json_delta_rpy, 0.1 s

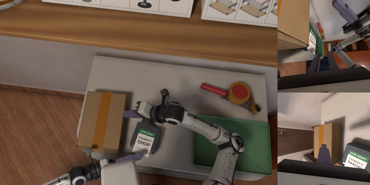R 457 -42 200, 34 63 -70, -33 -61 -72, 0. L 285 -63 132, 15 -98 -16, 2 -16 99, 30. Base. Camera 124 -26 1239, 37 -8 -92, -19 -98 1

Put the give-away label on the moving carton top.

{"base": {"forward": 0.1, "left": 0.0, "turn_left": 0.3}}
